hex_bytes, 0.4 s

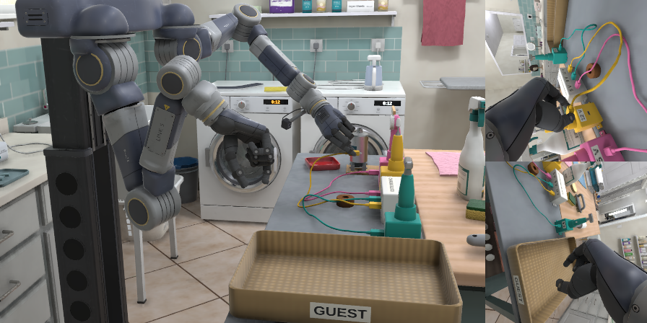R 15 323 1040, 18 91 -38, 90 0 43, 16, tips 15 25 124, 15 69 126, 7 44 74, -10 40 66, -21 39 60. L 286 395 1508, 72 69 -9, 12 0 99, 2, tips 16 -35 124, 16 -59 126, 6 -45 63, -10 -43 56, -22 -42 51. Base. Camera 517, -1 27 96, 100 2 0

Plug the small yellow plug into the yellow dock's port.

800800800800800800D678008008008008008008008008008008008008008008008BE7A699191F808919FEF800800800800800800800800800800800800800800800800800800
